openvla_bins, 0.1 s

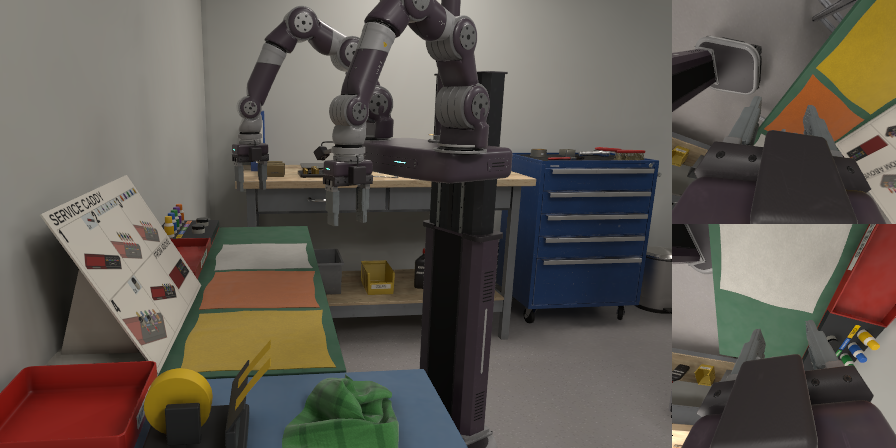R -246 -111 1579, 0 97 23, -85 12 -51, 60. L 24 -13 1156, -1 98 22, -86 11 -51, 61. Base. Camera 431, 1 -97 -22

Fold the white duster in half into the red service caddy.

128 128 128 128 128 128 162 128 128 128 128 128 128 166 136 138 116
